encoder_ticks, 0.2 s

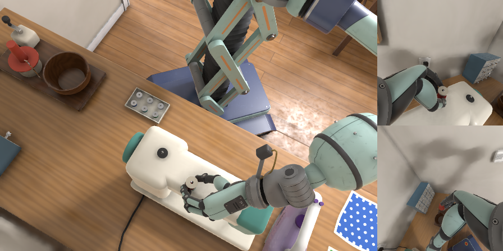R joints 132 39 -63 114 -72 101 -37, 362 -66 742, 19 73 -66, 75 -54 -37, 96, tips 15 -12 123, 21 106 124, 4 106 125, -13 107 122. L joints 93 127 -107 113 125 -32 3, 326 548 312, 35 -59 -73, -87 -50 -2, 20, tips 14 -31 124, 24 -67 125, 6 -65 125, -10 -43 55. Torso joints 495. Camera 398 638 994, -14 -31 -94, -96 29 5
3555,2495,1337,3339,1227,3200,1626,96,15,-12,123,21,106,124,4,106,125,-13,107,122,3109,3498,829,3332,3474,1689,2085,20,14,-31,124,24,-67,125,6,-65,125,-10,-43,55,495

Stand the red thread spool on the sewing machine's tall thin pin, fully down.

3555,2494,1337,3339,1227,3200,1626,96,15,-12,123,21,106,124,4,106,125,-13,107,122,3115,3496,816,3328,3475,1693,2077,5,16,-43,120,23,-60,123,6,-61,123,-10,-43,56,495
